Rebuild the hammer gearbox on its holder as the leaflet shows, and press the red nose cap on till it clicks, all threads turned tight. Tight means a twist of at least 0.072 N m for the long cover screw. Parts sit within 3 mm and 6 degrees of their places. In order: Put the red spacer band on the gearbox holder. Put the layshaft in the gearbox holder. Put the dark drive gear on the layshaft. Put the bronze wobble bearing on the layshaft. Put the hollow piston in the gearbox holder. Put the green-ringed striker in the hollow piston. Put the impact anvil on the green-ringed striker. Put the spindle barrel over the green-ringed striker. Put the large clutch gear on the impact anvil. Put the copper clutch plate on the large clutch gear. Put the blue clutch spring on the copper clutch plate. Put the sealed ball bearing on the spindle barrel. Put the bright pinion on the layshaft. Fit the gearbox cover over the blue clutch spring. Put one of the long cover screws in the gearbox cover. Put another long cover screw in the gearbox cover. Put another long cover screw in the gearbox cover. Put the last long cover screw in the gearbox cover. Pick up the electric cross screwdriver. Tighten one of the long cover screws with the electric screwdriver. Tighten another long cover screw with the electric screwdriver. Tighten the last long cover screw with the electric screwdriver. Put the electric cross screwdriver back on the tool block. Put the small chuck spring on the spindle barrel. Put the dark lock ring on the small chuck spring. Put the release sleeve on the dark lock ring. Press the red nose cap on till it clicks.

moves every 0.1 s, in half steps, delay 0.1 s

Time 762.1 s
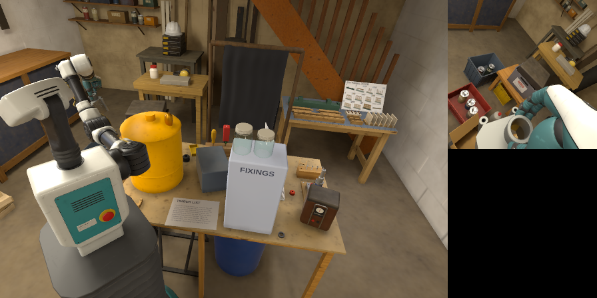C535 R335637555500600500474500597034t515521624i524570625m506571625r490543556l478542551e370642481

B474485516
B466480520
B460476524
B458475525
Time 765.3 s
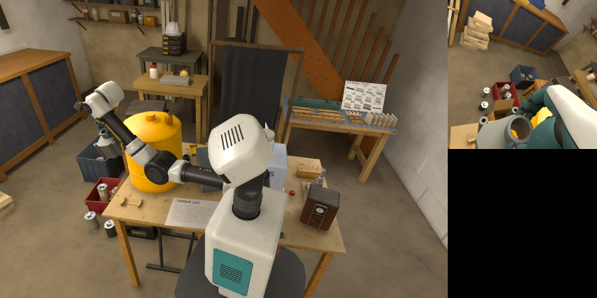C535 R383637468500600500431500573034t515521624i524570625m506571625r490543556l478542551e450642419

B472501515
B466502519
B460502522
B455502525
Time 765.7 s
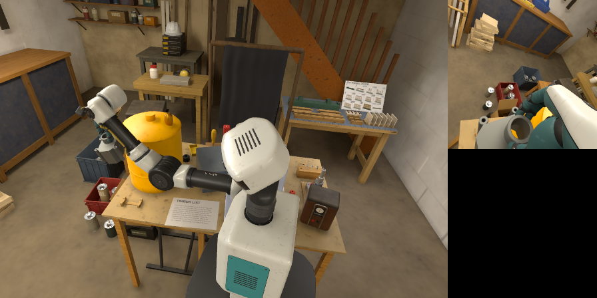C535 R389637458500600500428500569034t515521624i524570625m506571625r490543556l478542551e458642412

B449502529
B445502531
B440502534
B436502536
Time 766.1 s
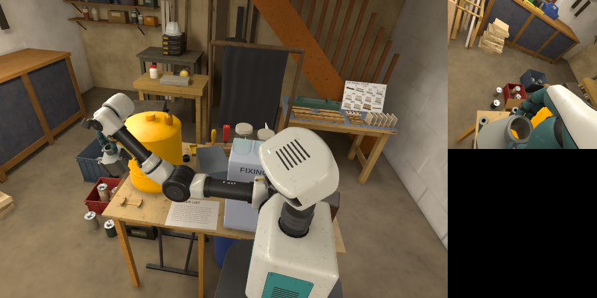C535 R400637439500600500422500563034t515521624i524570625m506571625r490543556l478542551e472642399

B433502537
B430502539
B428502541
B426502542
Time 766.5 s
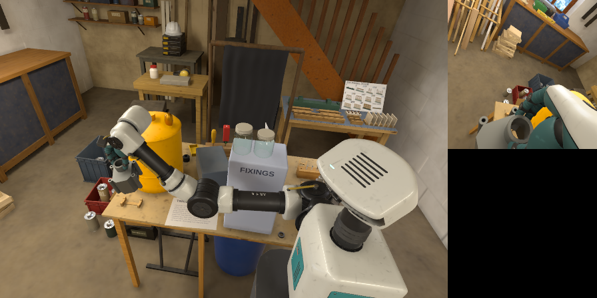C535 R418637415500600500416500554034t515521624i524570625m506571625r490543556l478542551e493642383

B427502541
B427502541
B427502541
B428503540
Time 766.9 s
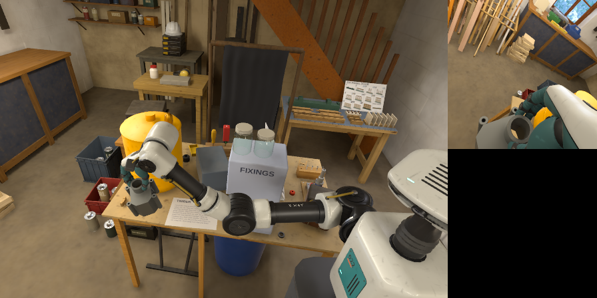C535 R440637390500600500410500543034t515521624i524570625m506571625r490543556l478542551e519642369

B430503540
B434502538
B436502536
B439502534
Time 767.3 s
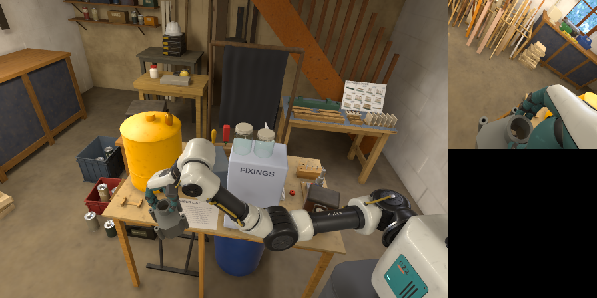C535 R464637369500600500405500532034t515521624i524570625m506571625r490543556l478542551e545642358

B444502531
B449502529
B454502526
B460502523
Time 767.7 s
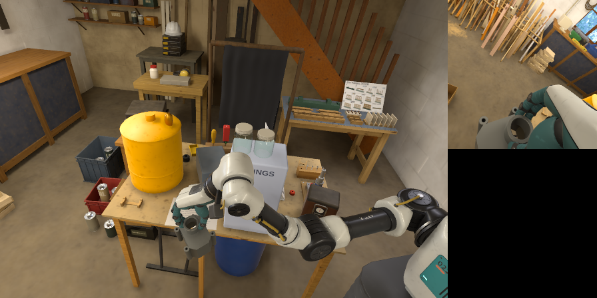C535 R485637356500600500403500523034t515521624i524570625m506571625r490543556l478542551e567642351

B465501520
B472501516
B479501512
B485501508
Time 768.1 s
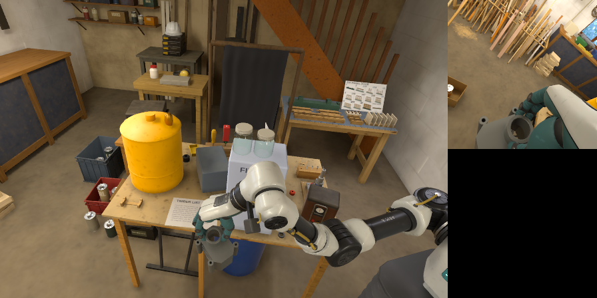C535 R499637347500600500401500517034t515521624i524570625m506571625r490543556l478542551e580642348

B493501504
B495500503
B488498507
B476495514
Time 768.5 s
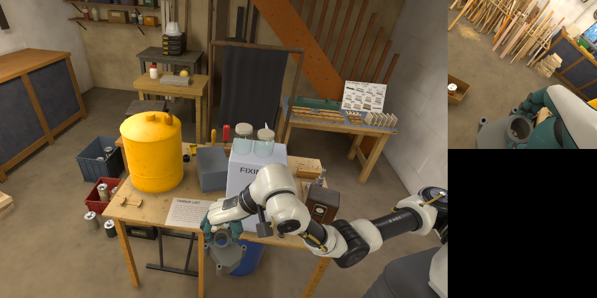C535 R502637345500600500401500515034t515521624i524570625m506571625r490543556l478542551e585642347

B464492521
B453489527
B445488532
B440487535
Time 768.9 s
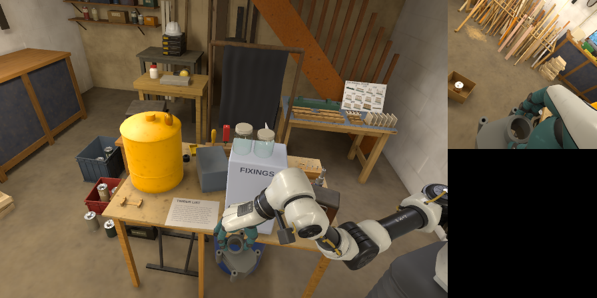C535 R514637342500600500400500510034t515521624i524570625m506571625r490543556l478542551e597643349

B438486537
B439486537
B443487534
B449488530
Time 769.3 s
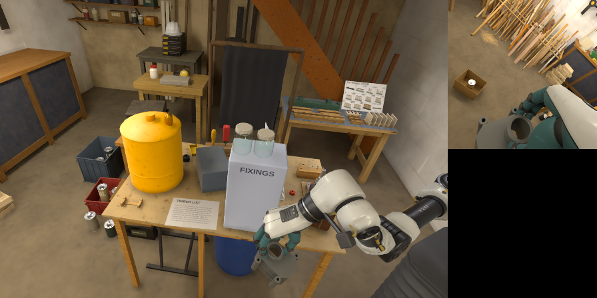C535 R538637338500600500400500499034t515521624i524570625m506571625r490543556l478542551e618642353

B458490525
B468493519
B481496511
B493498505
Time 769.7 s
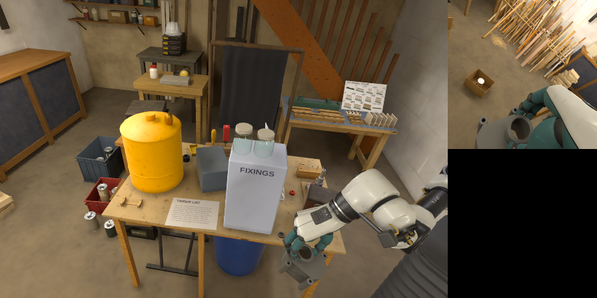C535 R555636337500600500400500491034t515521624i524570625m506571625r490543556l478542551e633642358

B497499502
B495499503
B490497506
B485495509
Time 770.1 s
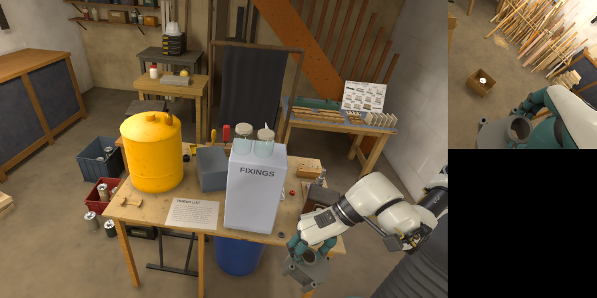C535 R556638335501600500401501490034t515521624i524570625m506571625r490543556l478542551e636642359

B480494511
B475493513
B472491516
Rt502534488m501484495 B469490518
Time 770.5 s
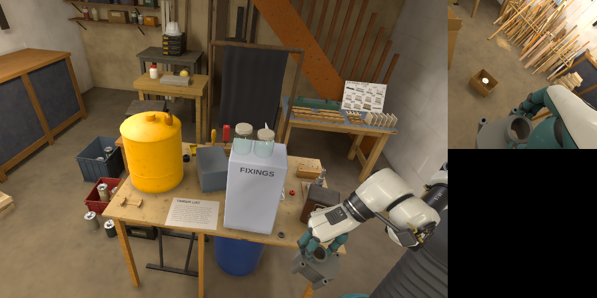C535 R564637338500600500401500487034t515521624i524570625m506571625r490543556l478542551e642642363

B465489520
B462488522
B458486524
B454485526
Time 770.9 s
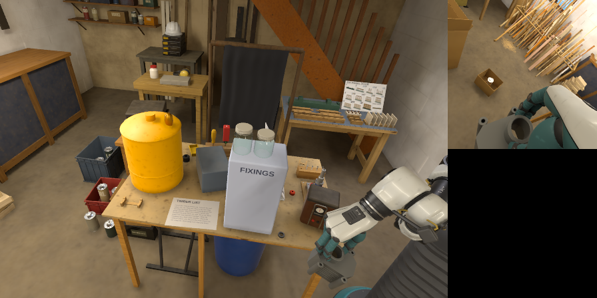C535 R575637339500600500402500481034t514521624i524570625m508572626r490543556l478542551e652642369

B452484528
B449483530
B446482531
B444482532
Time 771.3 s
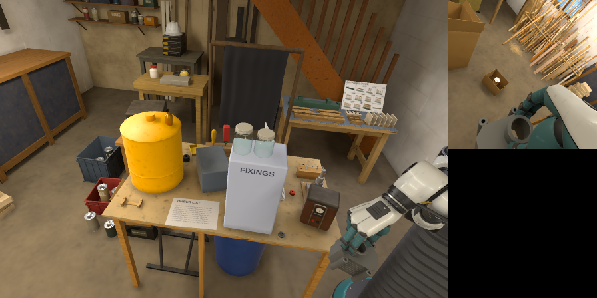C535 R593637343500600500404500473034t514522624i524570625m508572626r490543556l478542551e666642379

B441481534
Rt504534488m499483494 B439480535
B437479536
B437478537
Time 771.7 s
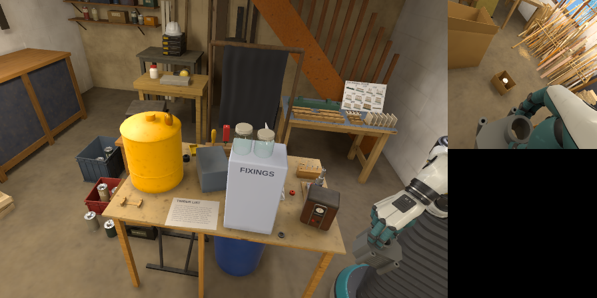C535 R613637349500600500407500463034t514522624i524570625m508572626r490543556l478542551e683642393

B435478538
B434478539
Rt505534488 B434478538
B432477539
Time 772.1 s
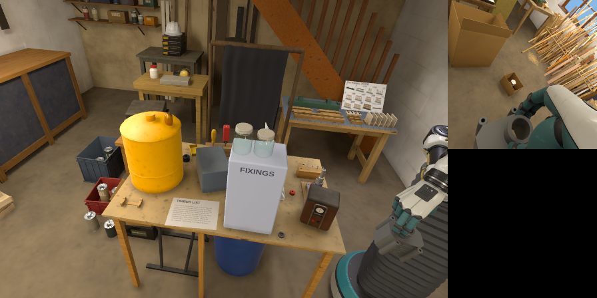C535 R634637359500600500412500453034t514522624i524570625m508572626r490543556l478542551e699642410

B432477539
B432477539
B433477539
B434477538
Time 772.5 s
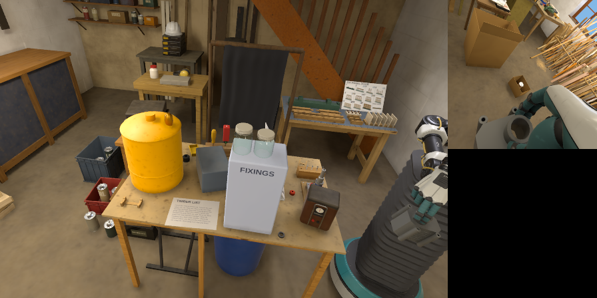C535 R655637372500600500418500443035t516521624i524570625m508572626r490543556l478542551e713642430

B434477538
B435478537
B437479536
B439480535
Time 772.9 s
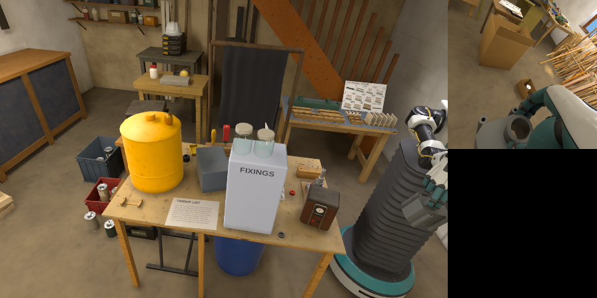C535 R674637387500600500425500434035t516521624i524570625m508572626r490543556l478542551e725642451

B441480535
B443481534
B444482532
B447483530
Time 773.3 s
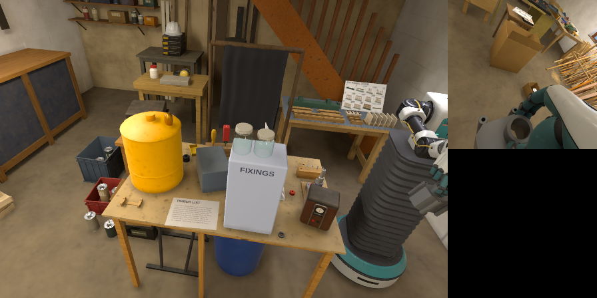C535 R690637401500600500432500426035t516521624i524570625m508572626r490543556l478542551e734642471

B451484528
B453484527
B457486525
B460487524
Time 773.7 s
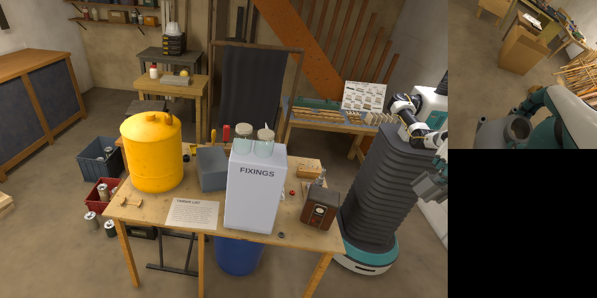C535 R702637416500600500439500421035t516521624i524570625m508572626r490543556l478542551e739642489

B464488521
B467489519
B470491517
B475492514
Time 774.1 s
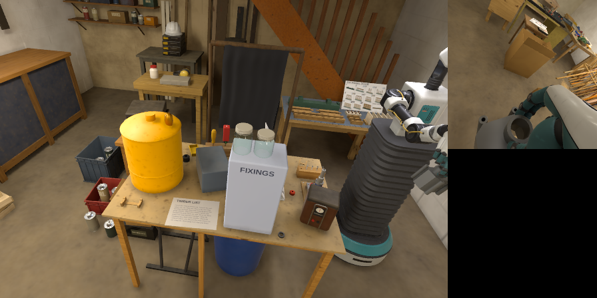C535 R710637426500600500444500417035t516521624i524570625m508572626r490543556l478542551e742642502

Rm498483493 B479493512
B483495510
B487496508
B491497505
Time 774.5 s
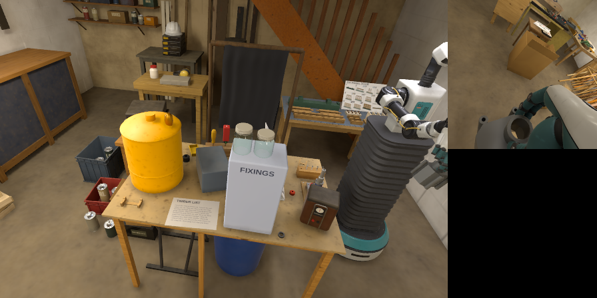C535 R714637433500600500448500415034t516521624i524570625m507571626r490543556l478542551e744642510

hold
hold
hold
hold
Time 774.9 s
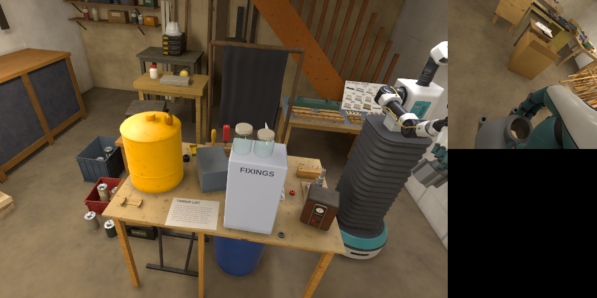C535 R715637435500600500448500414034t516521624i524570625m507571626r490543556l478542551e744642512

hold
hold
hold
hold
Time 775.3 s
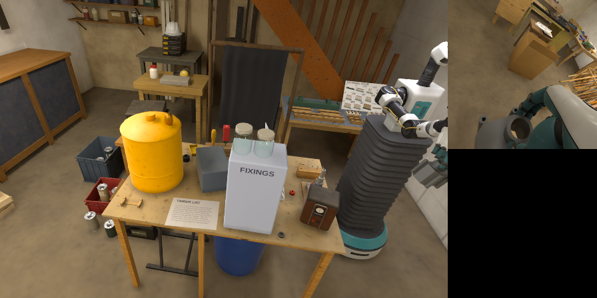C535 R715637434500600500448500414034t516521624i524570625m507571626r490543556l478542551e744642511

hold
B500499501
B499492504
B497481508
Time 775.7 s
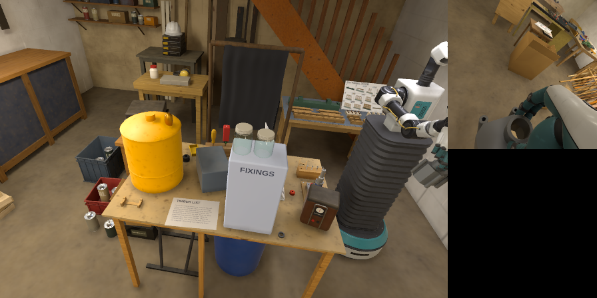C535 R715637434500600500448500414034t516521624i524570625m507571626r490543556l478542551e744642511

B495473512
B495473513
B496479510
hold
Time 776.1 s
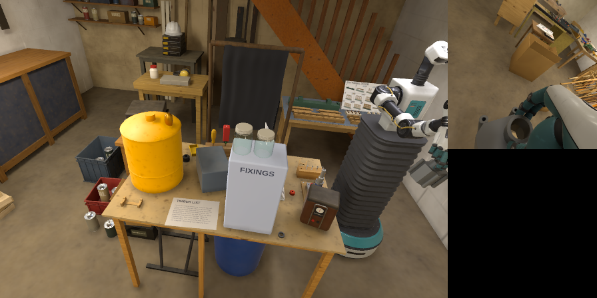C535 R710637435500600500451500413034t516521624i524570625m507571626r490543556l478542551e737642513

hold
hold
hold
hold
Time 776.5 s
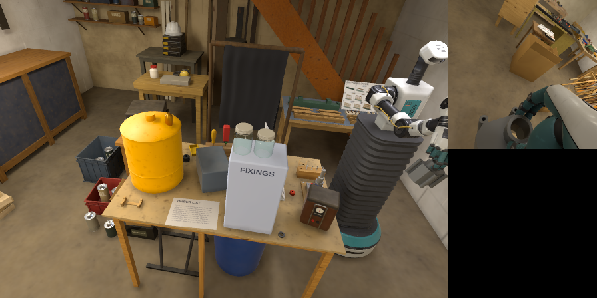C535 R711637434500600500452500412034t517521624i524570625m507571626r490543556l478542551e737642513

Rt501534488
hold
hold
hold
